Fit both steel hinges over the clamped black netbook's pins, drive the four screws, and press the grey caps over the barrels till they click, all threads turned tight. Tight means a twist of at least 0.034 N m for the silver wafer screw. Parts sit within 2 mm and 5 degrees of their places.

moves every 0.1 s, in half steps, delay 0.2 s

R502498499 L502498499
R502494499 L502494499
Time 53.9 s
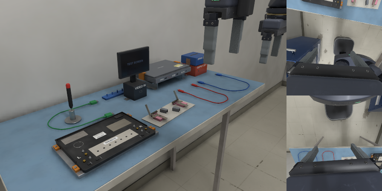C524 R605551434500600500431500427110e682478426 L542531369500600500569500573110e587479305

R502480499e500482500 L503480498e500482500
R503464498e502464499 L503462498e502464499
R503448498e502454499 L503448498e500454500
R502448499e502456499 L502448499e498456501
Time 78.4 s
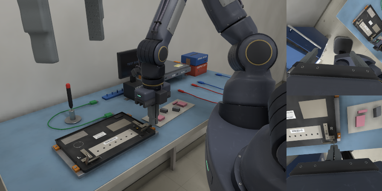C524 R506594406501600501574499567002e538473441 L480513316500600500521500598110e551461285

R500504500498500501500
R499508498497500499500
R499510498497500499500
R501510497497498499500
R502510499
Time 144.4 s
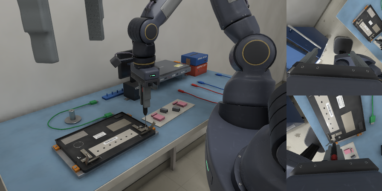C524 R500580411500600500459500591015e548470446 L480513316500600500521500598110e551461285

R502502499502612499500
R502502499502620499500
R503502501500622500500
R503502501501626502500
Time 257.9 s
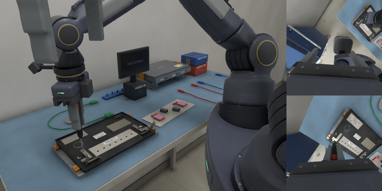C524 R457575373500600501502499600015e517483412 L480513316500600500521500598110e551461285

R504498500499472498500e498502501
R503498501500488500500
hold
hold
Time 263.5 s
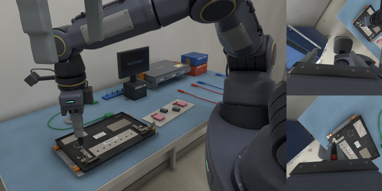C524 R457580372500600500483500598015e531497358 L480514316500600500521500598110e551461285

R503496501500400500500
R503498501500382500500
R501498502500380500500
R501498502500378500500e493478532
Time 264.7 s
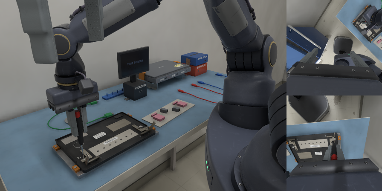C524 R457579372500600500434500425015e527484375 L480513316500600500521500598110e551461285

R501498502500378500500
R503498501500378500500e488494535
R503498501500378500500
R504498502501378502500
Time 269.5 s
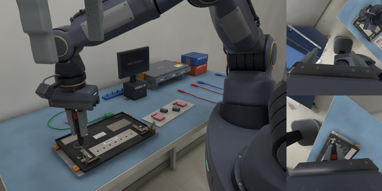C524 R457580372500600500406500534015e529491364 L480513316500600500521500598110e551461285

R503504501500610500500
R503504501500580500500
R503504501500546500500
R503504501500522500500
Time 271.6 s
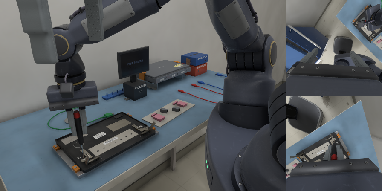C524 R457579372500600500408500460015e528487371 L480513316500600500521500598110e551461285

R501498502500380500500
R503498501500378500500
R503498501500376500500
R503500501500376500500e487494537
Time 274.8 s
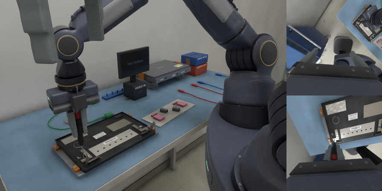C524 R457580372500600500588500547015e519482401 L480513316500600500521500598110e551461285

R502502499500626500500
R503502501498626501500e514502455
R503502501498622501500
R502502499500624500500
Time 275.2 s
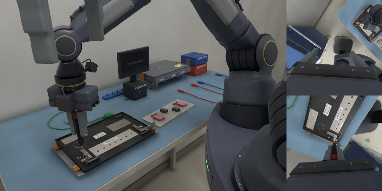C524 R457580372500600501592500461015e521481393 L480513316500600500521500598110e551461285

R502502499500626500500
R502502499501624502500
R503502501499626503500e513512454
R503504501498624501500
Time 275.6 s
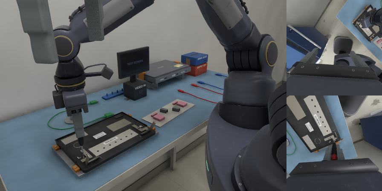C524 R457580372500600500529500404015e524482385 L480513316500600500521500598110e551461285

R503504501498626501500
R502504499500626500500
R502504499500624500500
R503504501501624502500e510524453
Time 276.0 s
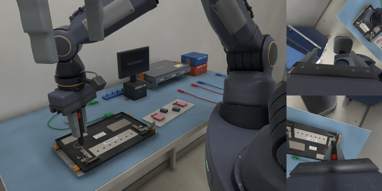C524 R457580372500600500444500417015e526485376 L480513316500600500521500598110e551461285

R503504501499624503500
R503504501500624500500
R503504501500626500500
R503504501500624500500e508532461
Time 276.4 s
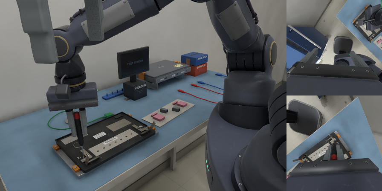C524 R457580372500600500400500490015e528489368 L480513316500600500521500598110e551461285

R503504501501622502500
R503504501500620500500
R503504501500610500500
R503504501500580500500
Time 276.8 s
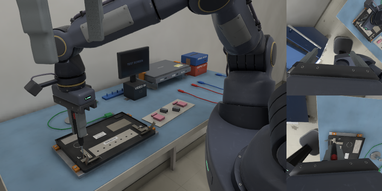C524 R457580372500600500429500571015e530494361 L480513316500600500521500598110e551461285

R503504501500550500500
R503504501500524500500
hold
hold
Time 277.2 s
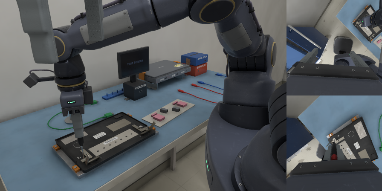C524 R457580372500600500480500598015e530497358 L480513316500600500521500598110e551461285

R503498501
R503494501500498500500e501504495
R503494501500482500500
R503494501498460501500
R503496501498428501500
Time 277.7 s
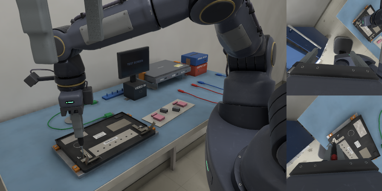C524 R457580372500600500483500599015e530498357 L480513316500600500521500598110e551461285

R503498501500400500500
R503498501500386500500e496478525
R501498502500380500500
R501498502500378500500
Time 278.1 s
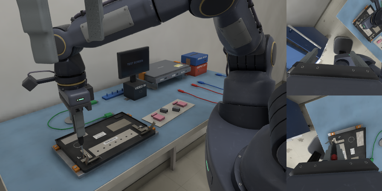C524 R457579372500600500439500579015e530494360 L480513316500600500521500598110e551461285

R503498501500378500500
R504498502500380500500e495480531
R504498502500380500500
R503498501500378500500
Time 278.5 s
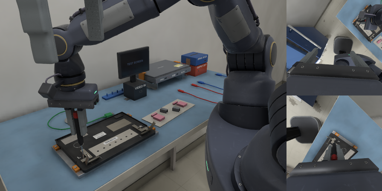C524 R457579372500600500400500503015e529489367 L480513316500600500521500598110e551461285

R503498501500380500500
R501498502500380500500
R501498502500380500500e489488536
R501498502500380500500
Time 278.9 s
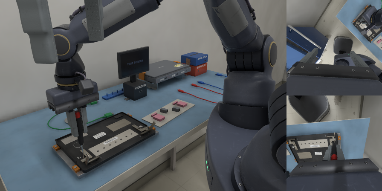C524 R457579372500600500434500425015e527485375 L480513316500600500521500598110e551461285

R503498501500380500500
R504498502500378500500
R504498502500376500500
R503500501500378500500e488498535
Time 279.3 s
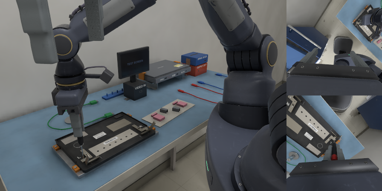C524 R457579372500600500515500401015e525482383 L480513316500600500521500598110e551461285

R503498501500378500500
R503498501500378500500
R502498503500380500500
R501498502500380500500
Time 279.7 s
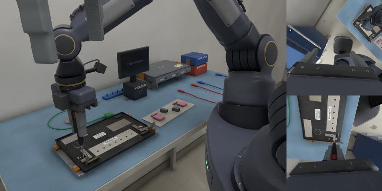C524 R457579372500600500587500450015e522481391 L480513316500600500521500598110e551461285

R503498501500380500500e488504532
R503500501500380500500
R503500501500378500500
R501498502500378500500
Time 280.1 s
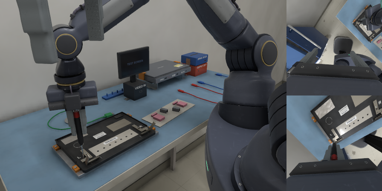C524 R457579372500600500594500535015e519482400 L480513316500600500521500598110e551461285

R504498502500380500500
R504498502500382500500
R503498501500386500500e490512527
R501500502500408500500
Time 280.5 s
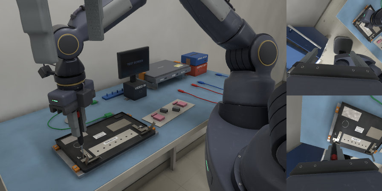C524 R457579372500600500532499595015e517484407 L480513316500600500521500598110e551461285

R503500501498436501500
R503504501498466501500
R503506501500494500500
R503504501500526500500
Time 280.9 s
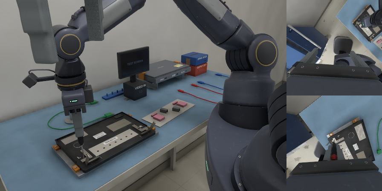C524 R457580372500600500466500594015e515486412 L480513316500600500521500598110e551461285

R503502501500556500500
R503502501500588500500
R503502501500612500500
R503502501500622500500e512488461
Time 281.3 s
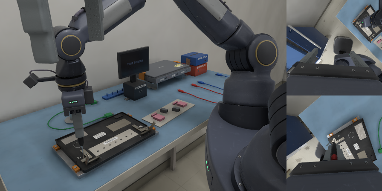C524 R457580372499600500479500598015e515485412 L480513316500600500521500598110e551461285

R503502501500624500500
R503502501500622500500
R503502501498626501500
R503502501498626501500
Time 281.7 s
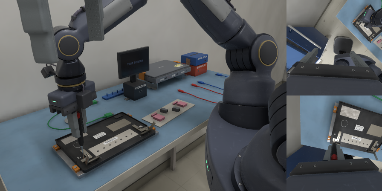C524 R457580372500600500557500582015e517483405 L480513316500600500521500598110e551461285

R502502499500626500500e513498454
R502502499500626500500
R503502498500626500500
R503502501498624501500
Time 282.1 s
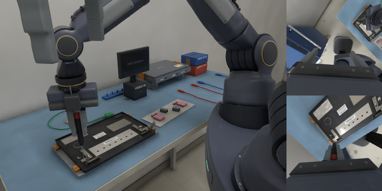C524 R457580372500600500600500508015e520482397 L480513316500600500521500598110e551461285

R502502499498624501500
R502502499500622500500e512508452
R502502499500622500500
R502502499499624503500
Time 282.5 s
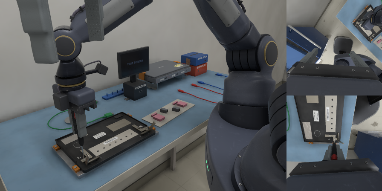C524 R457580372500600500568500427015e523481389 L480513316500600500521500598110e551461285

R503502501499626503500
R503502501498624501500
R502502499498624501500e510520453
R502504499500622500500
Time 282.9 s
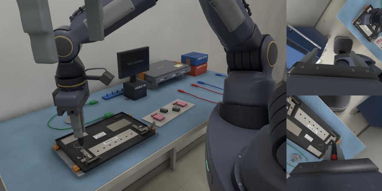C524 R457580372500600500488500401015e525483380 L480513316500600500521500598110e551461285

R502504499500626500500
R503504501500626500500
R503504501499624503500
R503504501501626502500e508526458
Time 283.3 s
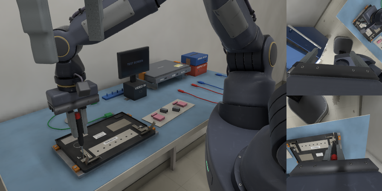C524 R457580372500600500415500447015e527487372 L480513316500600500521500598110e551461285

R503504501500624500500
R503504501500622500500
R503504501500624500500e506532462
R503504501500618500500
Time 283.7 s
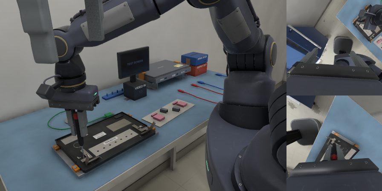C524 R457580372500600500405500531015e529491364 L480513316500600500521500598110e551461285

R503504501500610500500
R503504501500578500500
R503504501500548500500
R503504501500524500500
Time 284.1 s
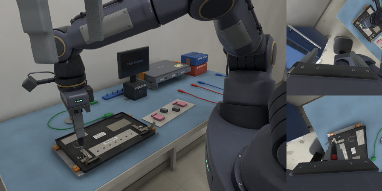C524 R457580372500600500460500592015e530496358 L480513316500600500521500598110e551461285

hold
hold
R503498501
R503494501500498500500
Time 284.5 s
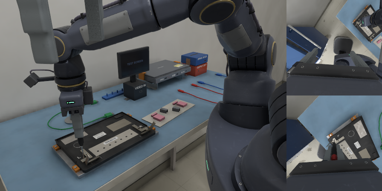C524 R457580372500600500481500598015e530498357 L480513316500600500521500598110e551461285

R503494501500482500500
R503494501498460501500e502494503
R503496501498426501500
R503498501500398500500
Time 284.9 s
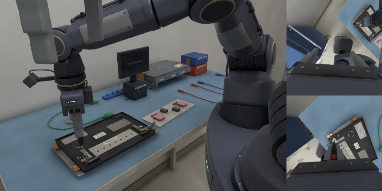C524 R457580372500600500472500596015e530497357 L480513316500600500521500598110e551461285

R503498501500384500500
R501498502500382500500
R501498502501378502500e495478531
R503498501500378500500
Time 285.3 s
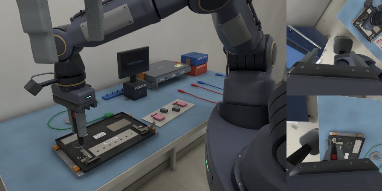C524 R457580372500600500415500553015e530493362 L480513316500600500521500598110e551461285

R503498501500376500500
R501496502500380500500e492480534
R504498502500378500500
R504500502500380500500
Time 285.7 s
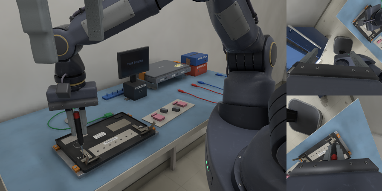C524 R457579372500600500406500467015e528488369 L480513316500600500521500598110e551461285

R501498502500378500500
R501498502500376500500e489488536
R503498501500380500500
R504498500500380500500
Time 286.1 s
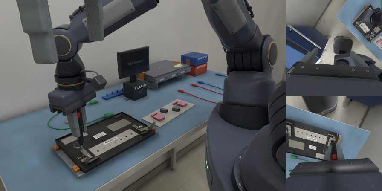C524 R457579372500600500466500406015e526484377 L480513316500600500521500598110e551461285

R504498502500378500500
R502498503500376500500
R501500502500378500500
R503498501500378500500e488500532
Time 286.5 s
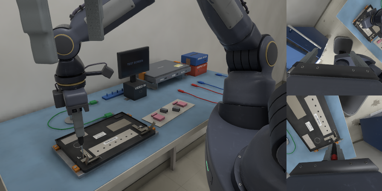C524 R457579372500600500551500414015e524482386 L480513316500600500521500598110e551461285

R503498501500378500500
R503498501500378500500
R501498502501380502500
R503498501500378500500
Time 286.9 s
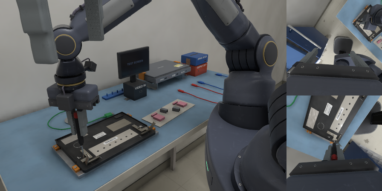C524 R457579372500600500599500486015e522481393 L480513316500600500521500598110e551461285

R503500501500378500500
R502500503500380500500
R504498502500378500500e488508532
R503498501500378500500
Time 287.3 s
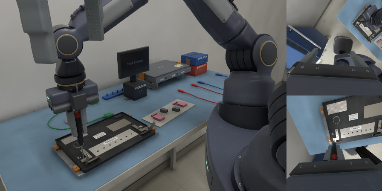C524 R457580372500600500574500567015e519482402 L480513316500600500521500598110e551461285

R503498501500380500500
R503500501500386500500
R503500501500414500500
R503502501500444500500
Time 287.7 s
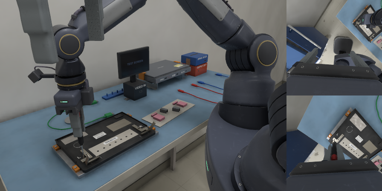C524 R457579372500600500496500600015e516484409 L480513316500600500521500598110e551461285

R503504501
R503504501500500500500
R503502501500534500500
R503502501498566501500e506492478
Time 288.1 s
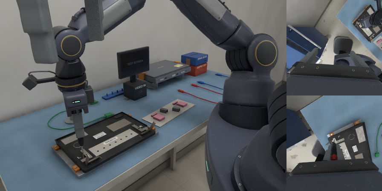C524 R457580372499600501462499593015e514486413 L480513316500600500521500598110e551461285

R503502501498596501500
R503502501500614500500
R503502501500622500500
R503502501500622500500
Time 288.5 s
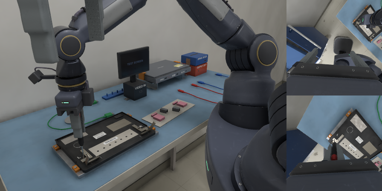C524 R457580372499600500514500599015e516484409 L480513316500600500521500598110e551461285

R503502501498624501500e513492458
R503502501498624501500
R502502499500624500500
R502502499500626500500
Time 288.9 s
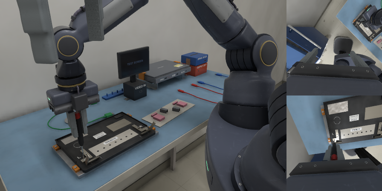C524 R457580372500600500585500553015e518482402 L480513316500600500521500598110e551461285

R502502499500622500500
R503502501498624501500e512500456
R503502501498624501500
R502502499498624501500
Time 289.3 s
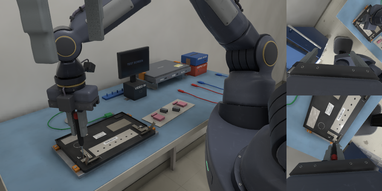C524 R457580372500600501595500468015e521482394 L480513316500600500521500598110e551461285

R502504499500626500500
R502504499500624500500
R502504499501624502500e512512452
R503504501499626503500
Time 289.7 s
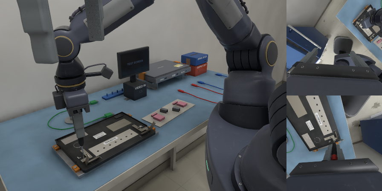C524 R457580372500600500535500406015e523482386 L480513316500600500521500598110e551461285

R503504501499626503500
R503504501498626501500e511520455
R502504499500626500500
R502506499500626500500
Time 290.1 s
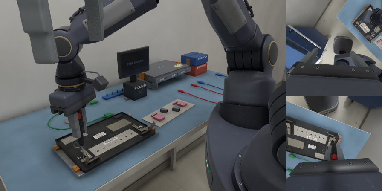C524 R457580372500600500450500413015e526484377 L480513316500600500521500598110e551461285

R503508501500626500500
R503508501499624503500
R503508501499620503500e508528461
R503508501500610500500e506530462
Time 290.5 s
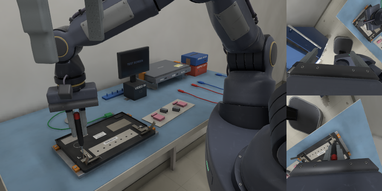C524 R457580372500600500401500484015e528488369 L480513316500600500521500598110e551461285

R503508501500582500500
R503508501500548500500
R503508501498522501500
R503508501498510501500
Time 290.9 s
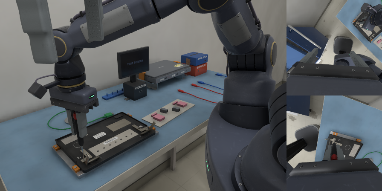C524 R457580372500600501412500548015e529493362 L480513316500600500521500598110e551461285

hold
R503508501500502500500
R503508501500502500500
R503508501500512500500
